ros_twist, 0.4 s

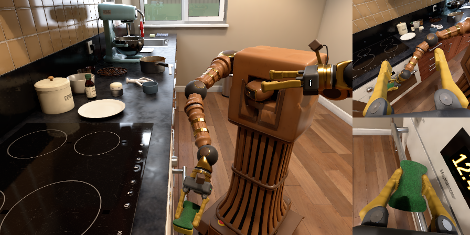R 679 80 753, 75 26 -60, 33 -94 0, 40. L 397 139 1138, 26 -94 -22, -96 -27 4, 100. Camera 1052 420 1350, -62 -64 -45, -71 70 -1

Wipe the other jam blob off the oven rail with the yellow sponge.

right_twist: {linear: {x: -0.012, y: 0.007, z: -0.005}, angular: {x: -0.48, y: -0.48, z: -0.01}}
right_gripper: {position: 0.038}
left_twist: {linear: {x: 0.000, y: 0.000, z: 0.000}, angular: {x: 0.00, y: 0.00, z: 0.00}}
left_gripper: {position: 0.100}
